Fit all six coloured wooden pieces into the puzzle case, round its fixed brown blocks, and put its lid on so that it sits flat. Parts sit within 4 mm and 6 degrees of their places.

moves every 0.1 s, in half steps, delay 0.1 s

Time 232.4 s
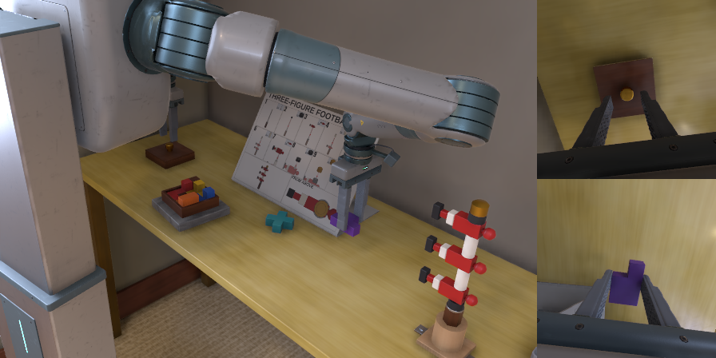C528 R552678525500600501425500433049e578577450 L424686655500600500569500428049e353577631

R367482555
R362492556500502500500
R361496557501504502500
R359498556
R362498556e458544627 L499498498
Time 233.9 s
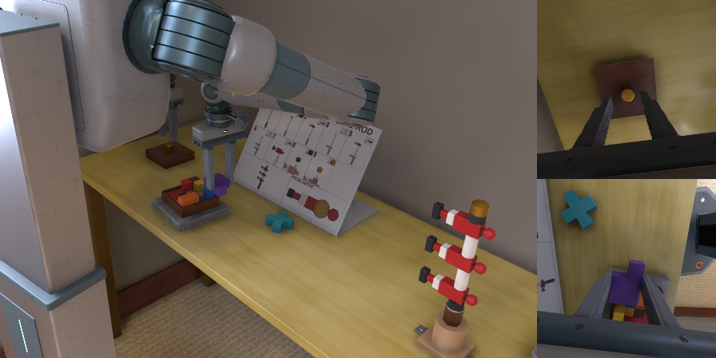C528 R471676560500600500421500439049e548600520 L423686655500600499569500428049e353577631

R372506549501502502500
R385514544
R411522535
R440528523
R467526512
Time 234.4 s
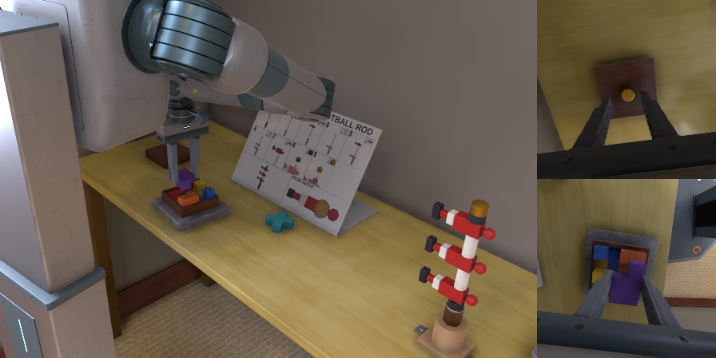C528 R448678570500600499420500440049e527604536 L423686655500600499569500428049e353577631

R486518505
hold
hold
hold
hold
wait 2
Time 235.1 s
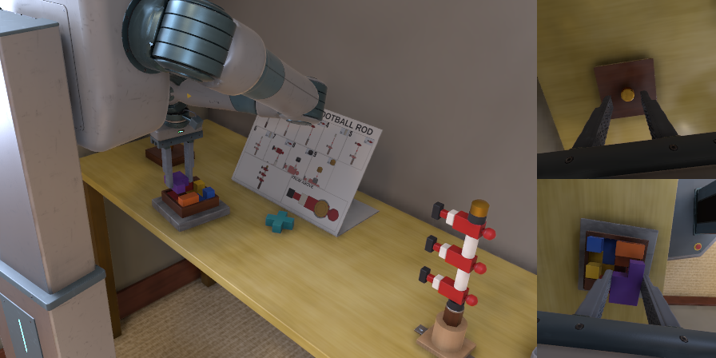C528 R445681571500600500420500439049e522607537 L423686655500600499569500428049e353577631

R501498494
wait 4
R502500499
R502506499
R502516499
R502524499
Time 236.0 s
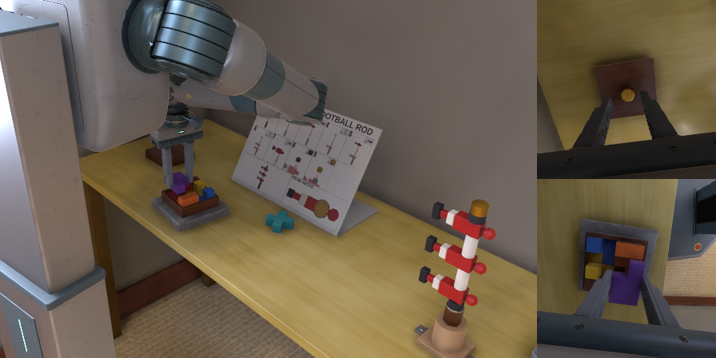C528 R445682571500600500420500439049e522607537 L423686655500600499569500428049e353577631

R502530499
R502532499
R500528497
R500520497
hold
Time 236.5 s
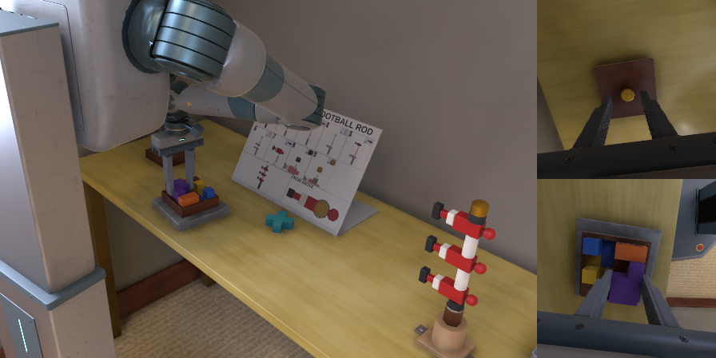C528 R445688571500600500420500439049e521610535 L423686655500600499569500428049e353577631

R500504497
hold
hold
hold
R500498497500500500510
hold
